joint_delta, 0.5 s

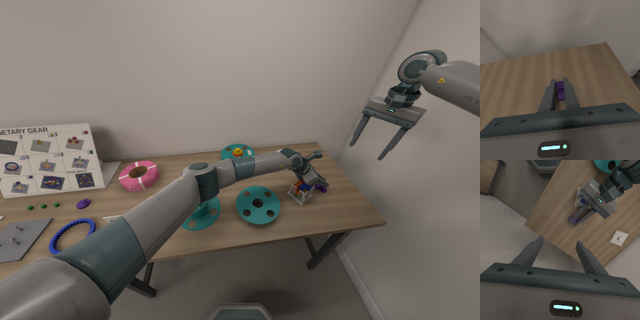R joints 101 62 -86 93 -84 103 -94, 595 -456 255, 0 1 -100, 81 59 0, 85. L joints 68 -12 -85 58 -97 39 -21, 624 -387 40, 9 -76 -64, -99 -12 0, 19. Torso joints 674. Base. Head 0 41. Camera 140 -4 606, 75 0 -66, 0 -100 0

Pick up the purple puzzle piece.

R500500500500500500500500 L554524515565503548608495 B500500500 E499500
